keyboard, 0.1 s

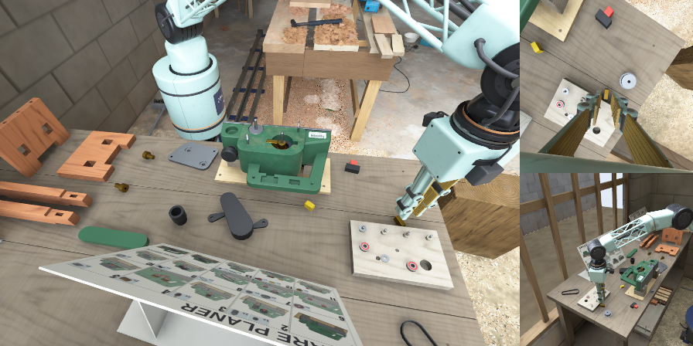R 332 505 301, -2 100 1, 98 1 22, 24. Camera 582, -3 77 64, 100 4 0

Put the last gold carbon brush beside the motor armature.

> f1
